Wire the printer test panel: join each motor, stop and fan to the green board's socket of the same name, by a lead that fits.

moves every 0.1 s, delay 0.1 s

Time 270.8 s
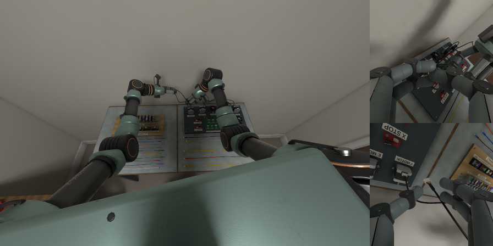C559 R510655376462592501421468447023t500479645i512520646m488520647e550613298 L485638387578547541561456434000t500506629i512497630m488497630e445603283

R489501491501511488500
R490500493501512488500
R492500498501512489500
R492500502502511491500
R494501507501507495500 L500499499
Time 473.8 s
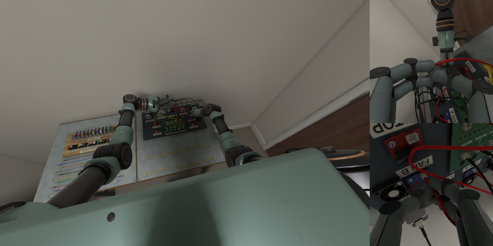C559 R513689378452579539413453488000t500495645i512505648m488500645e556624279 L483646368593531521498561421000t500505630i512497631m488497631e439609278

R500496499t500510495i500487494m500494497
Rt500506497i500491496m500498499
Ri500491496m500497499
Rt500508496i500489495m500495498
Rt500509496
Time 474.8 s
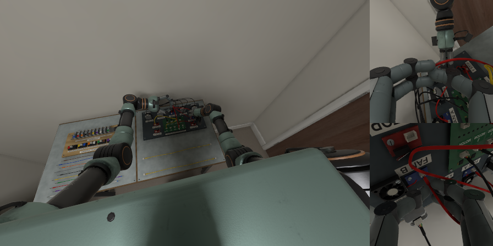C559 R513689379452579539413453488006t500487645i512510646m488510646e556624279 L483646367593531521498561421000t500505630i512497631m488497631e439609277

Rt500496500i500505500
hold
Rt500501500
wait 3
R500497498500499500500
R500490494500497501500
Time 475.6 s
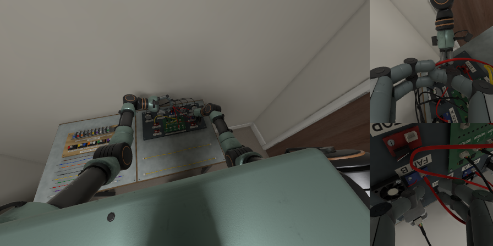C559 R513689378453579539412453488018t500482645i512518646m488517646e556624279 L483645368592531521498561421000t500505630i512497631m488497631e439609278

R501483490500494501500
R502477489500491500500
R503474490500489499500
R505469492500487500500
R506465494500485500500 L500499499499500500500
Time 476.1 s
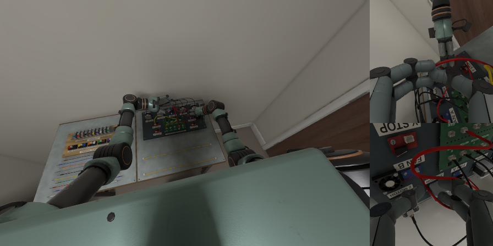C559 R513680375448579533414453478018t500482645i512518646m488517646e559625277 L483645368593531521498561421000t500505630i512497631m488497631e439609278

R508468498500484500500 L502499502493497499500
R508474500500485501500 L503500505487493499500
R507482502500488501500 L504500506483491499500
R506488503500491501500 L505500506483491499500
R505490503500493501500 L504499506484491498500
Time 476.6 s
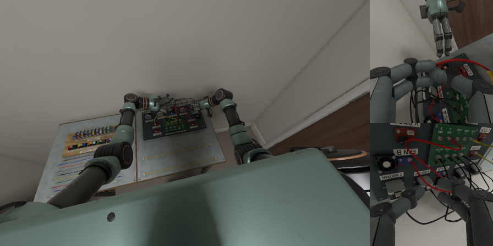C559 R517666373441578519423453457018t500482645i512518646m488517646e565622283 L484646370591534523505548412000t500505630i512497631m488497631e440608278

R505492503500494501500 L503499506484490498500
R505491503501494500500 L503499506484490498500
R505492503501494501500 L504499505485490498500
R506490503501493501500 L504498506485490498500
R506491503501494501500 L503498506485490497500
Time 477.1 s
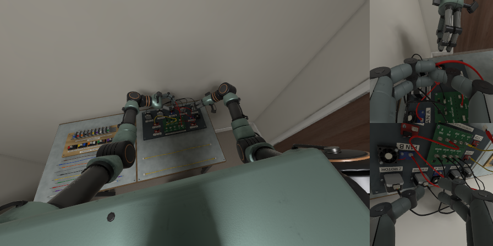C559 R520662376438577513429452448018t500482645i512518646m488517646e567619289 L486646374588538528522520405000t500505630i512497631m488497631e442608279

R506489504501494501500 L503498506484490497500
R506490503501494502500 L503499506485490497500
R506489503501494502500 L503498506485489497500
R506489502501494502500 L503498505486489496500
R506488503502494502500 L503498505486489496500
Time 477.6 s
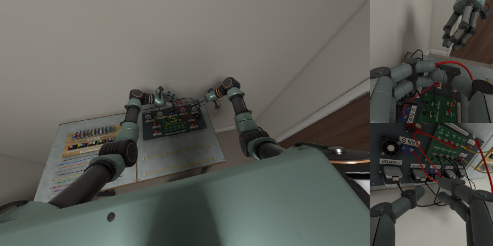C559 R523657378435575507437451440018t500482645i512518646m488517646e570615294 L487646378584542533540493409000t500505630i512497631m488497631e444607280

R506488503502494502500 L502498506486489496500
R506487503502494502500 L502497506486489496500
R507486503502494502500 L502497506486489496500
R507486502502494503500 L503496506486488495500
R506487502502495503500 L503496505487489495500
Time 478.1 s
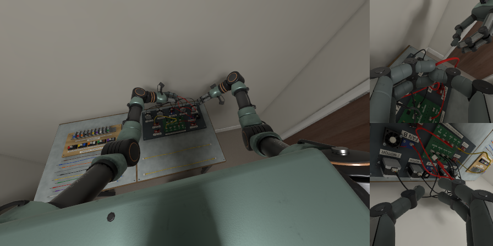C559 R526652380431573502446451432018t500482645i512518646m488517646e572611299 L489646382580545538555467423000t500505630i512497631m488497631e446606280

R504491500501497502500 L501497503492493497500
L499498500497497499500
R499498499
hold
hold
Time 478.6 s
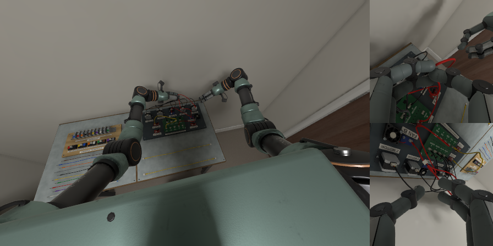C559 R528648381429571500451450429018t500482645i512518646m488517646e573609301 L489645384578547541561455434000t500505630i512497631m488497631e447606280

hold
R499499498
R498499498 L499499498
hold
R499499498
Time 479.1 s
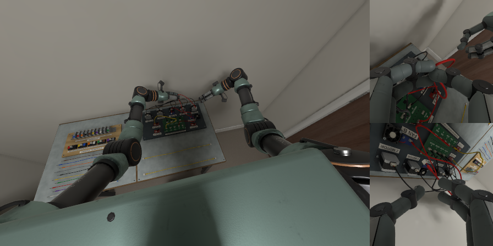C559 R528648380429571500451450429018t500482645i512518646m488517646e573609301 L489645384578547541561456434000t500505630i512497631m488497631e447606280

hold
hold
hold
hold
hold
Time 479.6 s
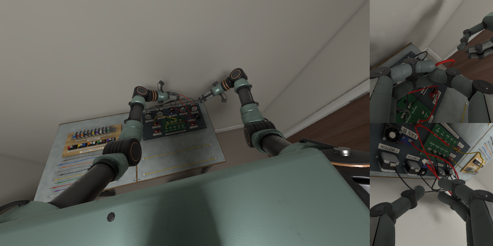C559 R528648380429571500451450429018t500482645i512518646m488517646e573610300 L489645384578547541561456434000t500505630i512497631m488497631e447606280

hold
B497500500
B487500500
B474500500
B468500500
